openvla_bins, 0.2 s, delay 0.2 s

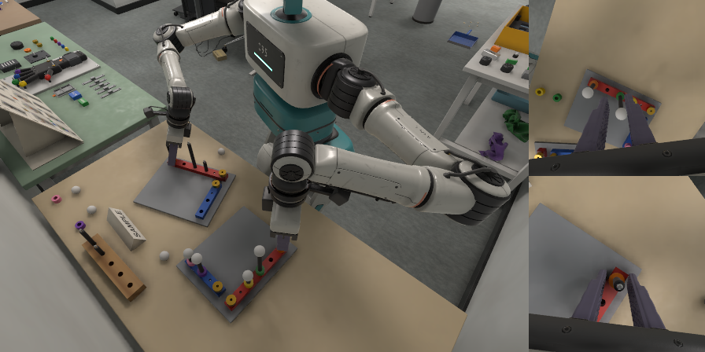R -324 -65 1038, -31 62 72, -9 -77 63, 35. L 42 134 637, 0 63 77, -15 76 -63, 26. Base. Camera 804, 0 -63 -77

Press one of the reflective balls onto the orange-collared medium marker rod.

128 119 117 128 128 128 69 123 122 121 127 127 129 90 128 128 128
